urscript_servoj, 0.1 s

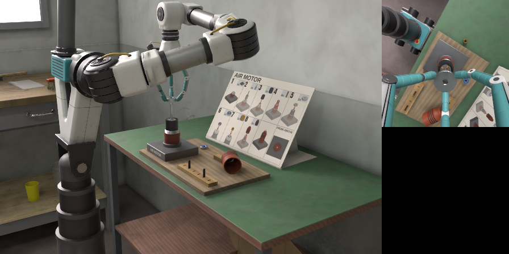R joints 112 28 -83 114 -71 97 -93, 368 -8 1044, 0 0 -100, 100 1 0, 40, tips 0 -26 198, 23 13 198, -23 13 198. Torso joints 288. Camera -433 -1378 1424, 52 80 -30, 84 -54 0
servoj([1.9503, 0.4961, -1.4537, 1.9841, -1.2339, 1.7011, -1.6261])
rq_move(197)
set_thumb([0.000, -0.026, 0.198])
set_index([0.023, 0.013, 0.198])
set_middle([-0.023, 0.013, 0.198])
set_torso([0.288])

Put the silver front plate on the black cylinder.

servoj([1.9472, 0.4962, -1.4550, 1.9862, -1.2374, 1.6981, -1.6257])
rq_move(219)
set_thumb([0.000, -0.013, 0.194])
set_index([0.003, 0.002, 0.192])
set_middle([-0.004, 0.003, 0.193])
